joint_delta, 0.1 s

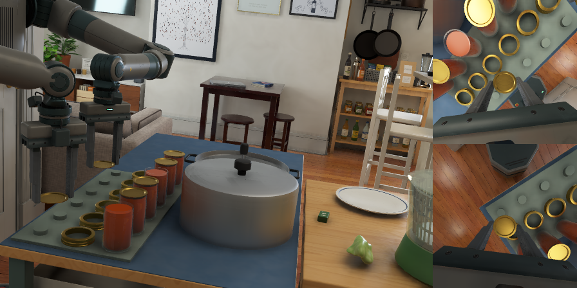R joints 85 41 -101 97 -96 76 -100, 622 -243 109, 0 0 -100, 39 92 0, 65. L joints 72 20 -86 104 73 -92 60, 540 22 108, 0 0 -100, -39 -92 0, 65. Torso joints 856. Base. Camera 1394 -1022 535, -43 87 -25, 88 46 10

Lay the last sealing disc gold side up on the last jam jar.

R533435525376551541431497 L547502531411549483407497 B500500500
